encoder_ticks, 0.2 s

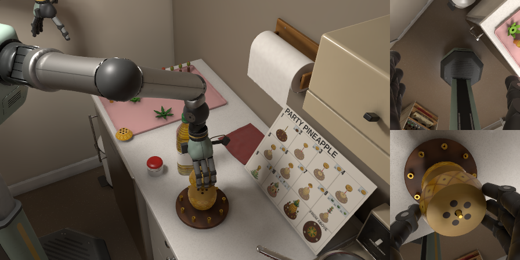R joints 45 118 -80 105 -63 2 -133, 149 -702 173, -16 -15 -98, -82 -53 21, 80, tips 0 -52 145, 23 41 146, 0 46 147, -23 41 147. L joints 123 19 -124 92 -66 30 -110, 570 125 309, 0 0 -100, 0 -100 0, 126, tips 0 76 145, 23 -74 147, 0 -74 147, -23 -74 147. Torso joints 920. Base. Camera -616 -944 1113, 69 24 -68, 33 -94 0
2565,3395,1138,3239,1328,2065,540,80,0,-52,145,23,41,146,0,46,147,-23,41,147,3443,2266,633,3094,1292,2387,792,126,0,76,145,23,-74,147,0,-74,147,-23,-74,147,920,0,0,2048

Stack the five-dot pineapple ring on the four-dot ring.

2584,3362,1085,3219,1360,2041,540,65,0,-45,145,23,39,146,0,40,147,-23,40,146,3442,2266,633,3094,1292,2387,793,126,0,76,145,23,-74,147,0,-74,147,-23,-74,147,921,0,0,2048
